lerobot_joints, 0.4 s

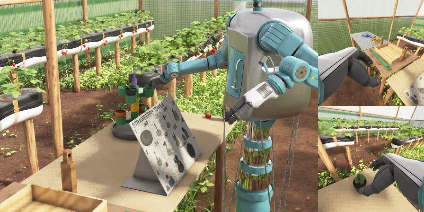R joints -6 47 4 84 7 -45 108, 441 -603 869, 57 8 -82, 14 -99 0, 71, tips 15 4 124, 21 89 125, 4 90 126. L joints -49 35 74 130 75 -61 48, 280 522 1111, 49 -41 -76, -65 -76 0, 53, tips 15 -13 124, 21 -81 125, 4 -81 125. Torso joints 395. Base. Camera 651 1690 1520, -11 -95 -30, -99 12 0
{"right_j1.pos": -5.9, "right_j2.pos": 47.1, "right_j3.pos": 4.0, "right_j4.pos": 84.3, "right_j5.pos": 7.1, "right_j6.pos": -44.7, "right_j7.pos": 107.9, "right_grip.pos": 74, "right_thumb_x.pos": 15.4, "right_thumb_y.pos": 3.7, "right_thumb_z.pos": 124.4, "right_index_x.pos": 21.1, "right_index_y.pos": 89.4, "right_index_z.pos": 125.4, "right_middle_x.pos": 3.7, "right_middle_y.pos": 89.9, "right_middle_z.pos": 125.7, "left_j1.pos": -49.1, "left_j2.pos": 35.0, "left_j3.pos": 73.6, "left_j4.pos": 129.6, "left_j5.pos": 75.4, "left_j6.pos": -61.2, "left_j7.pos": 48.2, "left_grip.pos": 55, "left_thumb_x.pos": 15.3, "left_thumb_y.pos": -12.8, "left_thumb_z.pos": 124.3, "left_index_x.pos": 20.8, "left_index_y.pos": -80.6, "left_index_z.pos": 125.3, "left_middle_x.pos": 3.9, "left_middle_y.pos": -81.2, "left_middle_z.pos": 125.4, "t1.pos": 395.0, "forward.pos": 0.0, "left.pos": 0.0, "turn_left.pos": 0.0}

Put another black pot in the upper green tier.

{"right_j1.pos": -5.9, "right_j2.pos": 45.2, "right_j3.pos": 4.7, "right_j4.pos": 83.2, "right_j5.pos": 4.6, "right_j6.pos": -44.8, "right_j7.pos": 109.3, "right_grip.pos": 74, "right_thumb_x.pos": 15.4, "right_thumb_y.pos": 3.7, "right_thumb_z.pos": 124.4, "right_index_x.pos": 21.0, "right_index_y.pos": 89.6, "right_index_z.pos": 125.4, "right_middle_x.pos": 3.8, "right_middle_y.pos": 90.0, "right_middle_z.pos": 125.7, "left_j1.pos": -49.1, "left_j2.pos": 35.0, "left_j3.pos": 73.6, "left_j4.pos": 129.5, "left_j5.pos": 75.4, "left_j6.pos": -61.1, "left_j7.pos": 48.2, "left_grip.pos": 56, "left_thumb_x.pos": 15.4, "left_thumb_y.pos": -12.6, "left_thumb_z.pos": 124.3, "left_index_x.pos": 20.8, "left_index_y.pos": -80.9, "left_index_z.pos": 125.3, "left_middle_x.pos": 3.9, "left_middle_y.pos": -81.3, "left_middle_z.pos": 125.4, "t1.pos": 395.1, "forward.pos": 0.3, "left.pos": 0.1, "turn_left.pos": 0.0}
